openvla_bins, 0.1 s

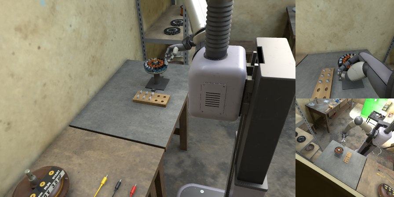R 105 -207 1210, -49 87 -1, -68 -38 63, 0, tips 13 30 104, 13 48 105, 6 38 53, -9 35 47. Base. Camera 1586, -11 -79 -61

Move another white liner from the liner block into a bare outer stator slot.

126 121 142 130 137 134 0 128 128 128 128 128 128 128 128 128 128 128 128 128 128 128
